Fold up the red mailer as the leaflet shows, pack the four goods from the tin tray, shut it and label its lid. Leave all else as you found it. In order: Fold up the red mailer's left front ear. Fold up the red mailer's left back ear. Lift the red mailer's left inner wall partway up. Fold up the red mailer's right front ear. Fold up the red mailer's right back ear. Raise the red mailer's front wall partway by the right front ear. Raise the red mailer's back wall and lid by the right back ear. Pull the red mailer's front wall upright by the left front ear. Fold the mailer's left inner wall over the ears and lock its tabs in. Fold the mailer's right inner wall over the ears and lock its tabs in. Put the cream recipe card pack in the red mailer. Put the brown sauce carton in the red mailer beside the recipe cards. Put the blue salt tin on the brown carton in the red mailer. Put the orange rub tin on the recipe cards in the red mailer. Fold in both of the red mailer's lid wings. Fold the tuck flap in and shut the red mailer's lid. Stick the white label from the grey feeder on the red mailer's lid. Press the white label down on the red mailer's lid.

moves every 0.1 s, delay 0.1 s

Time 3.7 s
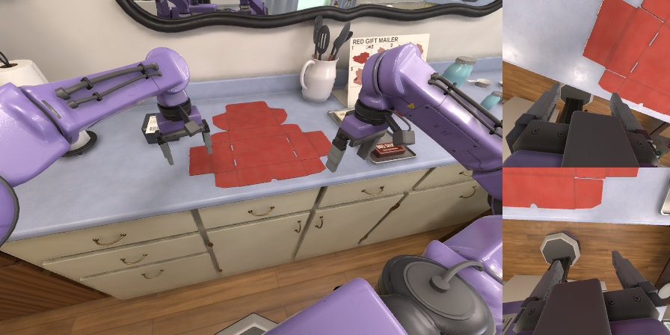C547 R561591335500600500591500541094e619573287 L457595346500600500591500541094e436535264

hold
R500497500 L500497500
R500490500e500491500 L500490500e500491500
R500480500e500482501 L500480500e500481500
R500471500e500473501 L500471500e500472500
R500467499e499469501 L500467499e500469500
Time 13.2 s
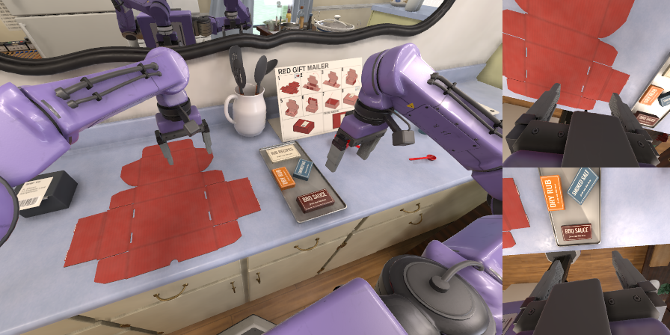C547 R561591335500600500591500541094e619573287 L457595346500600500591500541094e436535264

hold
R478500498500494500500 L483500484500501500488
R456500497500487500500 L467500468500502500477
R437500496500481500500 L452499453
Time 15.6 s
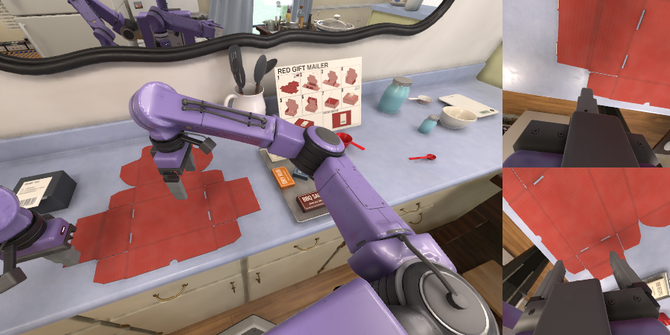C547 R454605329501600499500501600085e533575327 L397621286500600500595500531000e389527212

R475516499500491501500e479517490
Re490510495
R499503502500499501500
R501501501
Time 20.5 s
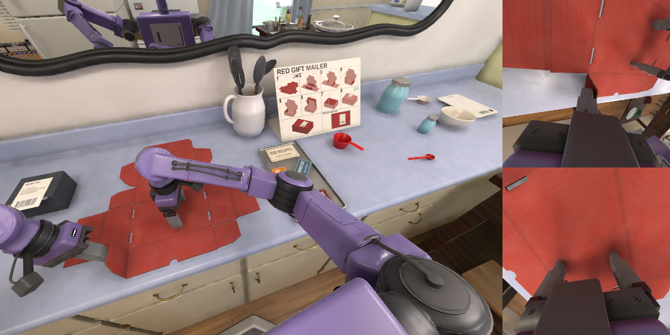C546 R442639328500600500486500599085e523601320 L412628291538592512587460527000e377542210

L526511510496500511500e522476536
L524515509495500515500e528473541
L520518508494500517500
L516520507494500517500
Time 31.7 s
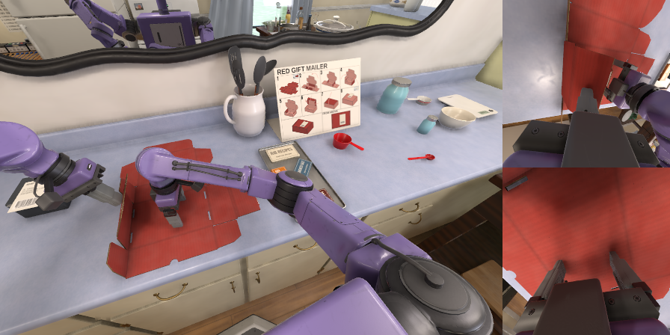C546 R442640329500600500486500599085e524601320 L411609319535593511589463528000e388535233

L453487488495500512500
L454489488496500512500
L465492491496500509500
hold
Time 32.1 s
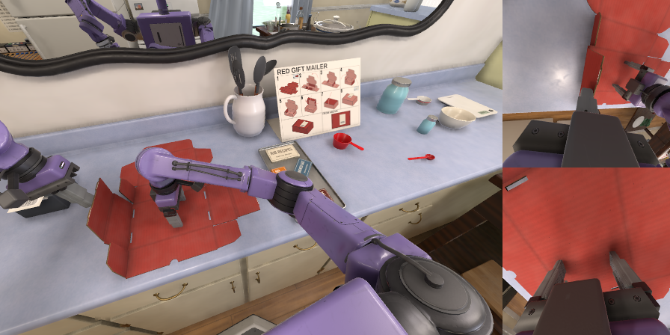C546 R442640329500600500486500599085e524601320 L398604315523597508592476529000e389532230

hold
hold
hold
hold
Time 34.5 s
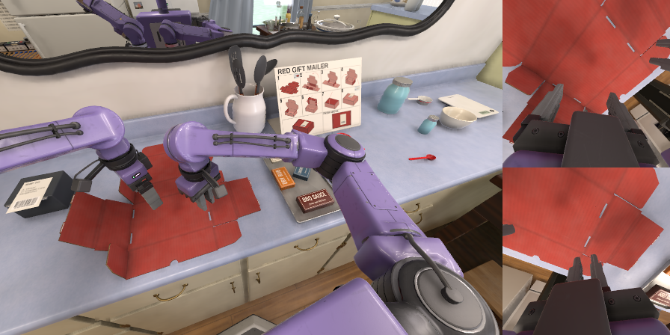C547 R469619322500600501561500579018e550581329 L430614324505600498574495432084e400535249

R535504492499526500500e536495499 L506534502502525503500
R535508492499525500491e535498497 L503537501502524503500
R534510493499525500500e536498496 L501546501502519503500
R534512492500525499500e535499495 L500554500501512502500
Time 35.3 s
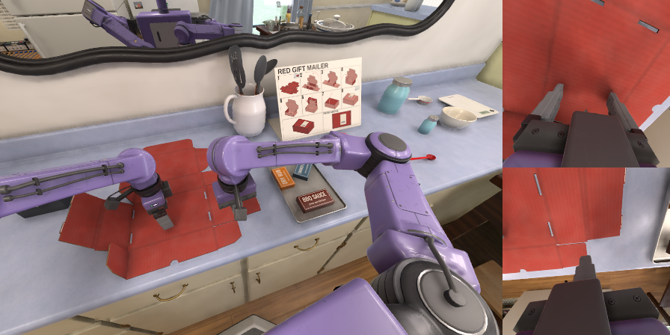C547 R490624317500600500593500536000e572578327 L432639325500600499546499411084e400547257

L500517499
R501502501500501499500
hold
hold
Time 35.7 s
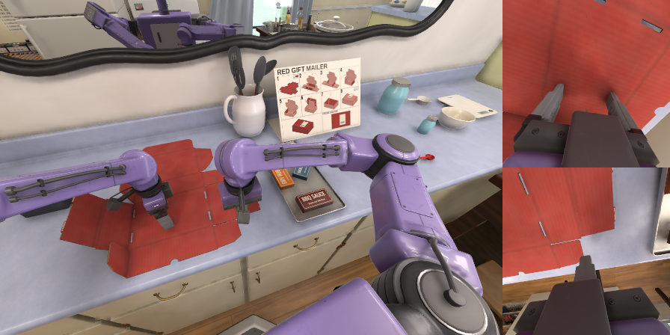C546 R492624317500600500595500530000e575578327 L432640327500600500546500411083e399548259

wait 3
R498501504
R497501506
hold
hold
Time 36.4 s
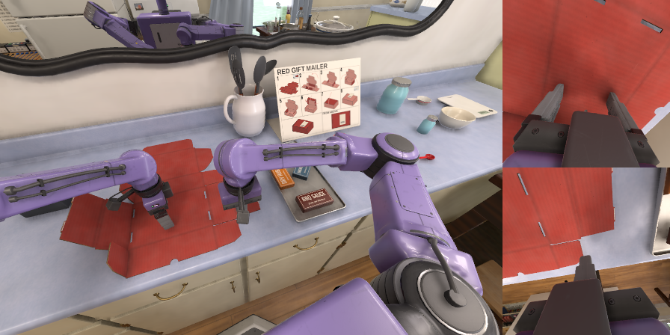C546 R492624317500600501595500530000e575578327 L432639327500600500546500411083e399548259

hold
hold
R504514505
R508527507
R509540507e513523495
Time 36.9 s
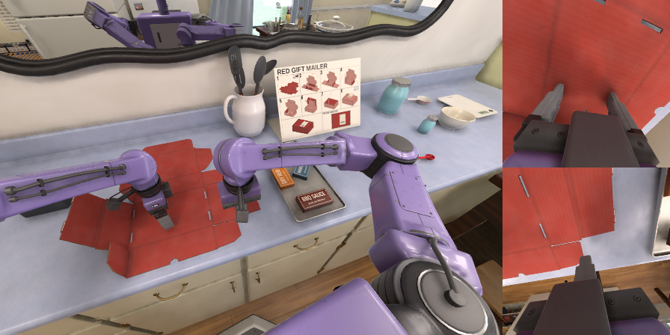C546 R492625318500600501595500530000e575578327 L432639327500600500546500411083e399548259

R506544505e509527495
R502537503
R497526502
R491514500
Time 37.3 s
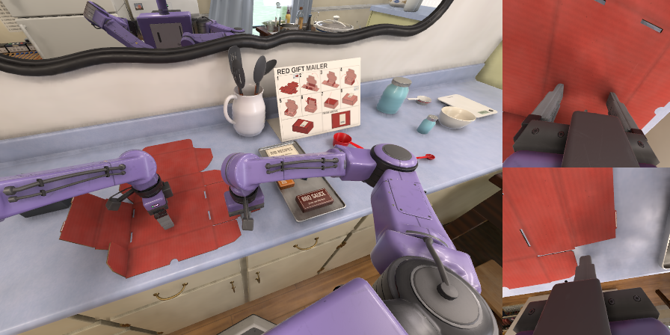C546 R495637319500600500595500530000e578585326 L432640326500600500546500411083e399548259

R486506498
R487502499
hold
hold
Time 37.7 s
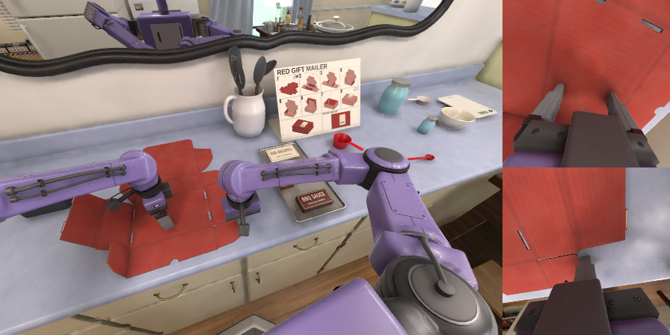C546 R492640318500600500595500530000e575587326 L432640327500600500546500411083e399548259

hold
R497501502
R496501501
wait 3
R495495501498500504500
R495488501497500507500
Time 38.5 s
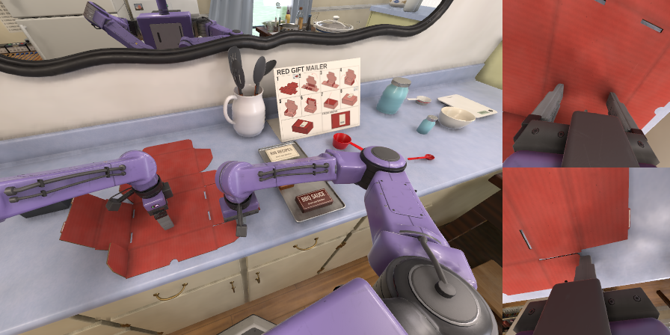C546 R491640318501600501595499530000e574587327 L431640326500600500546500411083e399548259

R493481501496500511500
R490477500495500514500e518501493
R487478498494500518500e523506490
R484480497493500521500e525510488
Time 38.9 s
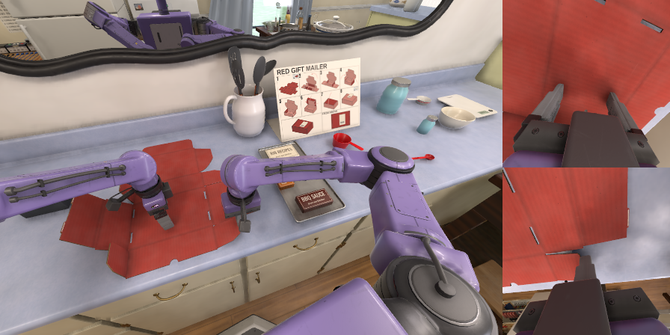C546 R490636318492600498595508530000e578586325 L431640326500600500546500411083e399548259

R480483496492500523500
R476486495492500523500
R471491493494500518500
R468495493
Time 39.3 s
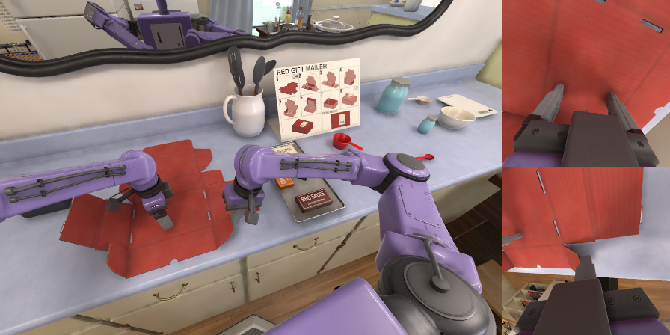C546 R486629316470595491590531529000e585589322 L431640326500600500546500411083e399548259

R467499492e476507510
R466502492499500501500e468508512
R467506492500500497500
R468508493502500492500
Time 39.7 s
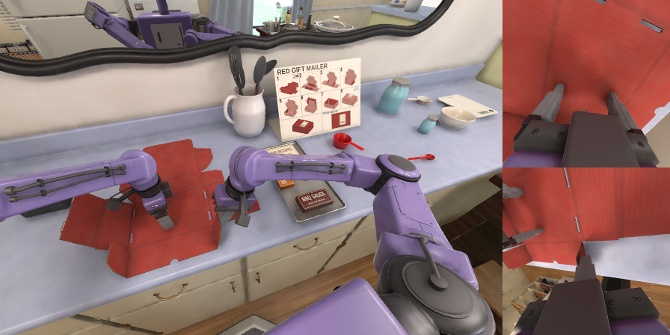C546 R478628314461592488587540528000e580591324 L432639326500600500546500411083e399548259

R471512493504500488500
R474514494505500485500
R478517496506500483500
R482520497506500482500e448490506
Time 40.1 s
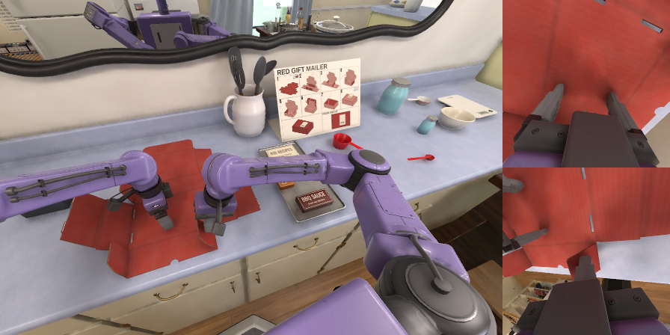C546 R468630311469595490590532529000e565590328 L432640326500600500546500411083e399548259

R486521499506500483500e453491503
R490518500505500485500e462492501
R499501503503500491500e483488501
R508481506500500497500
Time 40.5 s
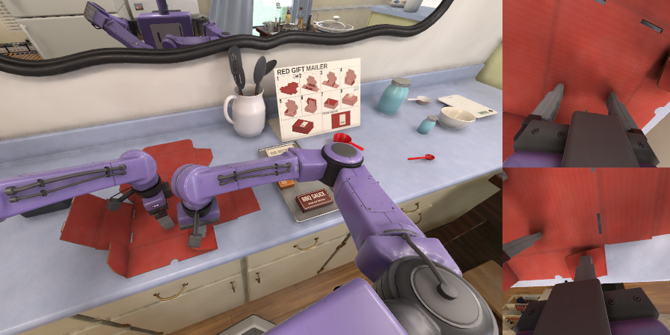C546 R463636309490599497595511531000e550586330 L432639327500600500546500411083e399548259

R523467510499500502500e527484501
R535463515498500503500e543484500 Le499507503
R545463520499500502500e552483498
R548465527500500499500e550482495 Le499509502
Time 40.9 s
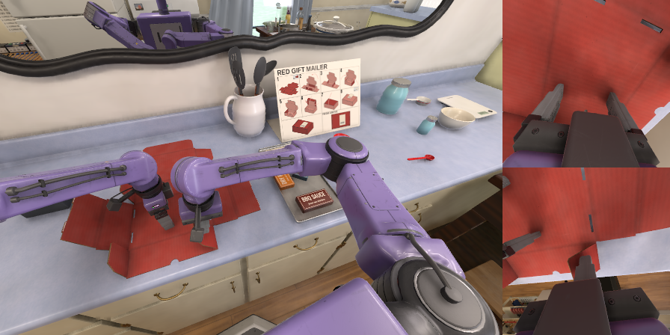C546 R468630310491600498595509531000e555582330 L432640327500600500546500411083e399548259

R538472540500500497500e538486495
R524481554500500496500e522491496 Le501504505
R509492566500500496500e503497499
R498500572501500496500e490502502
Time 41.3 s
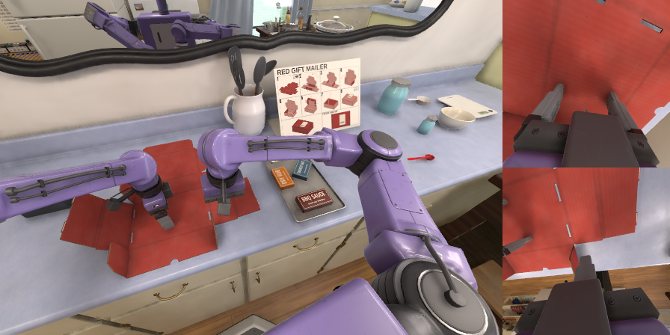C546 R481620320492600498595508531000e568578329 L432640327500600500546500411083e399549259

R492503574501500496500e481503503
R490505574501500496500e475504504
R489505574501500497500e471503504
R490508573502500497500e468504503
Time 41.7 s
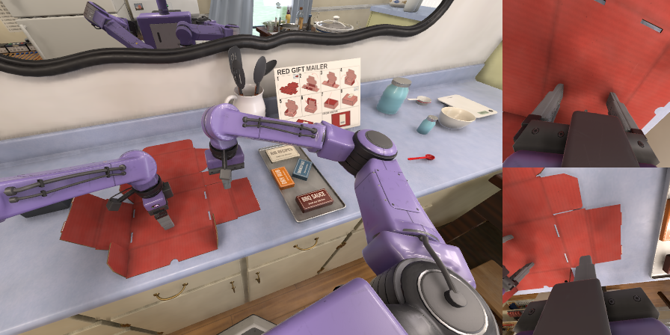C546 R480619342496600498595504531000e564577330 L432640326500600500546500411083e399548259

R493519566e472510502
R497534557502500498500e476517501
R500552540e487526499
R501561525501500499500e492531498
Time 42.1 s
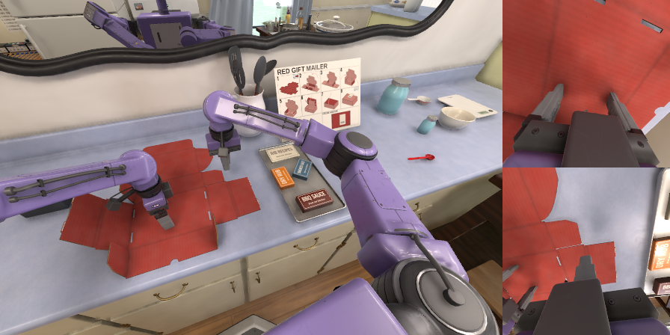C546 R478623362499600499595501531000e555580330 L432640326500600500546500411083e399548259

R500553512
R497537505
R491519501
R486509498
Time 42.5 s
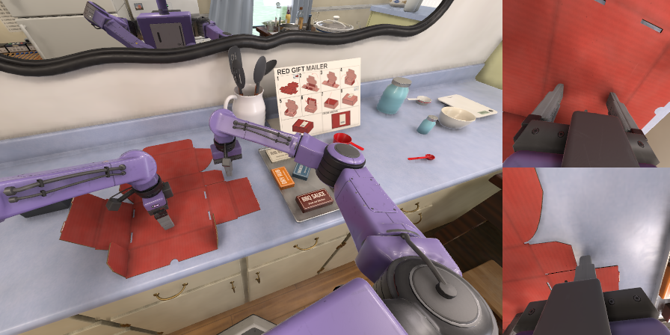C546 R479638368500600500595500531000e552588330 L432640326500600500546500411083e399548259

R487504499
R491501500
R495495501499500503500
R495489501498500506500
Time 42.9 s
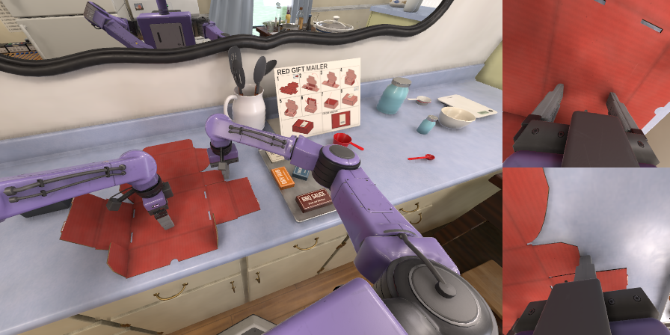C546 R476640367500600500595500531000e550588330 L432640327500600500546500411083e399548259

R493482501497500510500e512499500
R491479500495500513500e513500500
R487479498494500517500e515506499
R484481497493500521500
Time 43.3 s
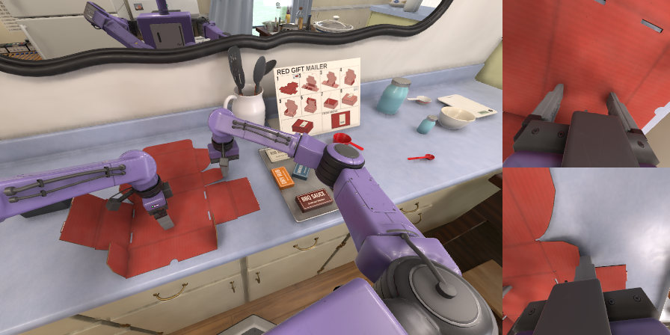C546 R474635367492600498595508530000e552587330 L432640326500600500546500411083e399548259

R480484496492500524500
R476487495492500524500
R471492493493500518500
R466497492 L500517499
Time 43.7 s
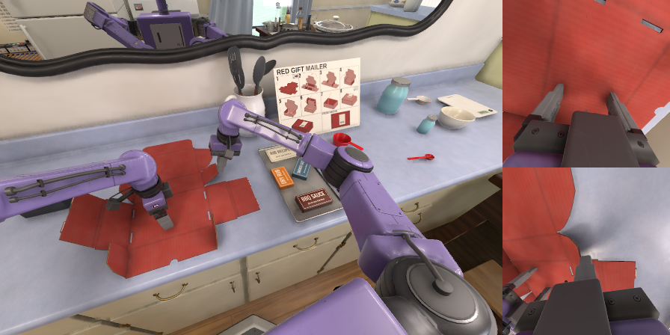C546 R470628366470595491590532529000e558590329 L431640327500600500546500411083e399548259

R462504490e478505500
R460510490499500500500e472504500
R463510492501500497500e469500500
R469509492503500493500e467496499
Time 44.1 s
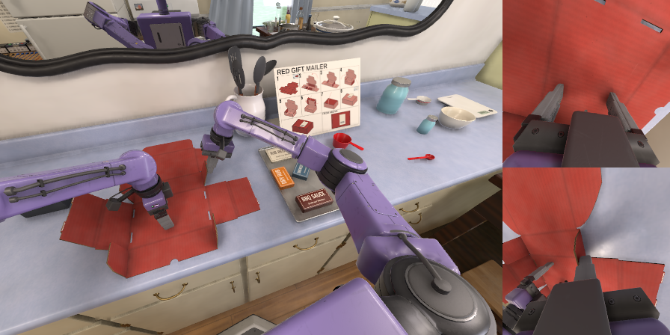C546 R461628362462592488587540528000e554591329 L432640326500600500546500411083e399548259

R472512493504500488500
R474515494505500485500
R478519495505500483500
R482520497506500482500
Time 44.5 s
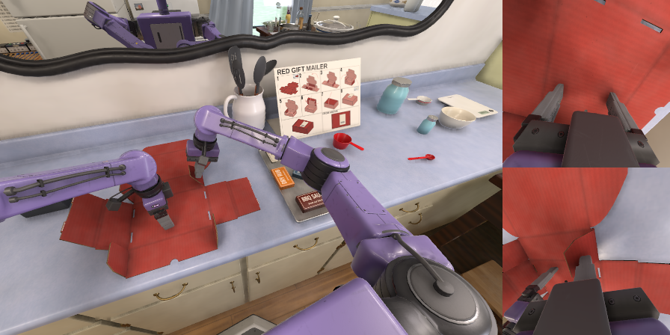C546 R451630359471595491591530529000e542589329 L432640326500600500546500411083e399548259

R486522498506500482500
R491518500505500484500
R499501503503500491500e484496495
R509481506501500498500
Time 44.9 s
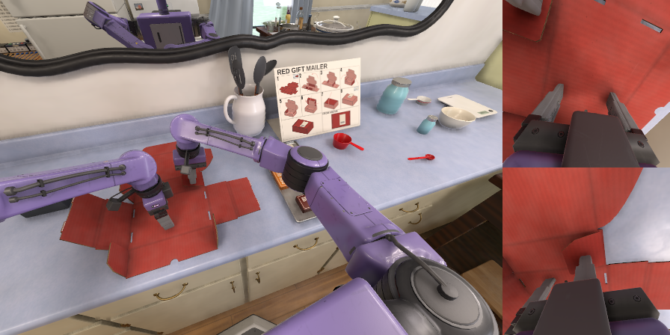C546 R447636358490599497595511531000e529586326 L432640326500600500546500411083e399548259

R523468511499500502500
R533466514499500503500
R528476512
R518487508499500501500
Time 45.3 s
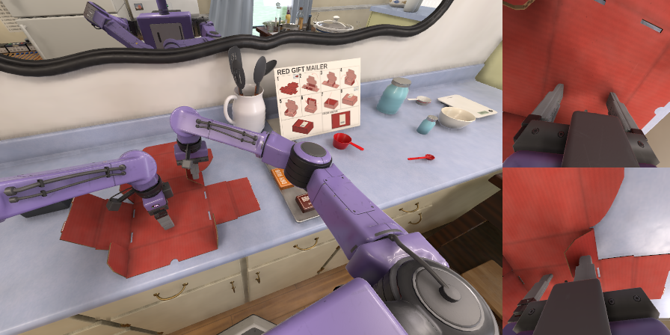C546 R452629359491600498595509531000e533583328 L432640326500600500546500411083e399548259

hold
hold
R499502503
hold
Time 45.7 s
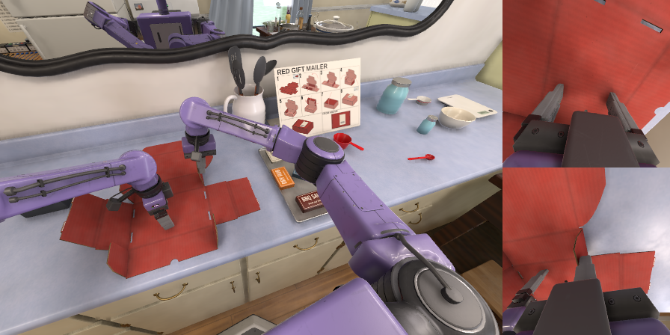C546 R457625361490599497595510531000e538581329 L432640326500600500546500411083e399548259

hold
hold
R498503503
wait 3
R510492509500492500500e505500502
R521482513500484500513e514496503
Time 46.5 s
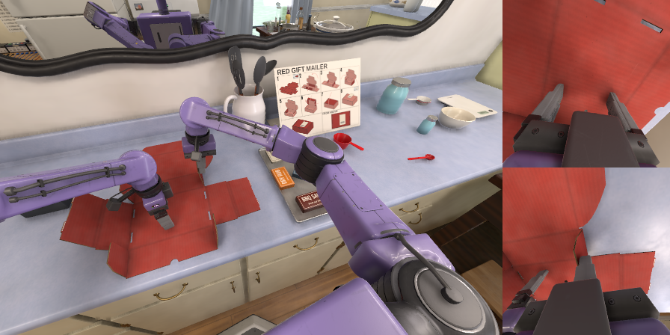C546 R457625361490599497595510531000e538581329 L432640326500600500546500411083e399548259

R530476510501477499500e522495504
R532477500501475499515e528495504
R529484486502474498500
R525490476501474498515
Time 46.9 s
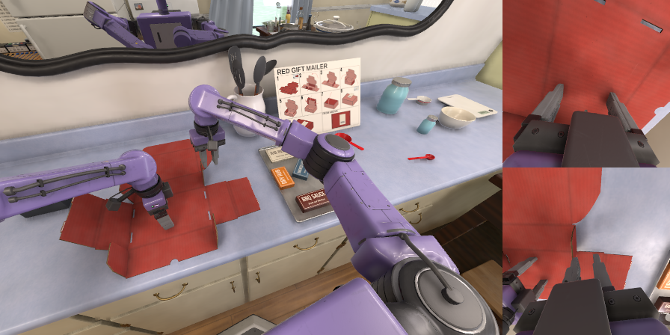C546 R465618362491600497585509551027e543580330 L432640326500600500546500411083e399548259

R521494468501473498500
R519496465501474498514e528502500
R518496463501473498500e526503499
R517497462501474498514e522504499
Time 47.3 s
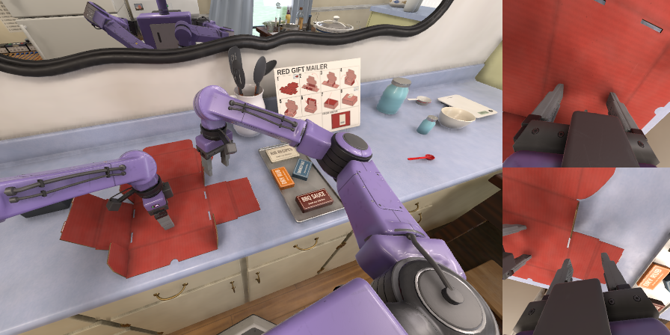C546 R472615354493600497570507571055e553580331 L432640327500600500546500411083e399548259

R517497461501473498500e519501499
R515498459500474498515e517500499
R511499458500473498500e513501498
R506501456500474498510e508503499
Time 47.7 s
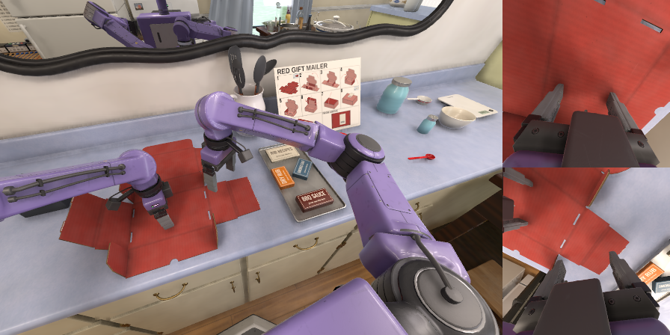C546 R477613341495600498547504588084e560580330 L432639326500600500546500411083e399548259

R501503453501474499500
R497507451501474499500
R495507451501473499500
R493510452501473498500e484508501
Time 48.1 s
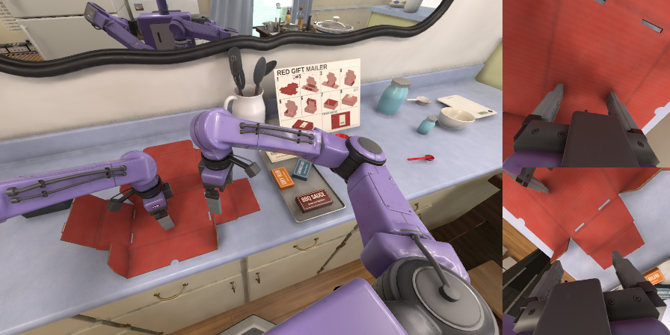C546 R479615324497600499517502598094e561582330 L432640327500600500546500411083e399548259

R490520459501474498500
R487532468501474498500
R486543481501474499500
R487547492500475499500e486541493
